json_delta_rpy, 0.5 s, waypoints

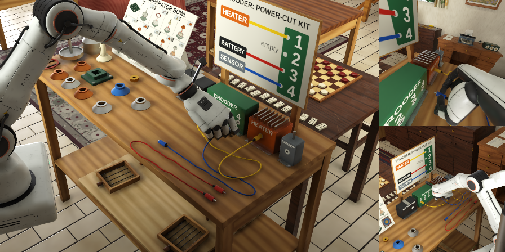R 763 74 34, 37 15 -92, 38 -93 0, 0, tips 27 53 154, 26 81 157, 9 65 88, -14 61 79, -32 60 72. Base. Camera 235 -1037 951, 27 76 -59, 94 -34 0

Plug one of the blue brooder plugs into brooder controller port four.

{"arm": {"position": {"x": 31.5, "y": 15.8, "z": 2.3}, "rotation": {"roll": -1.8, "pitch": 4.9, "yaw": 2.5}, "thumb": {"thumb_x": 2.0, "thumb_y": 15.0, "thumb_z": -8.0}, "index": {"index_x": 2.0, "index_y": -14.0, "index_z": -8.0}, "middle": {"middle_x": 0.0, "middle_y": 0.0, "middle_z": 1.0}, "ring": {"ring_x": -0.1, "ring_y": -0.1, "ring_z": -0.1}, "little": {"little_x": 0.6, "little_y": 0.0, "little_z": -0.6}}, "base": {"forward": -0.1, "left": 0.1, "turn_left": 0.0}}
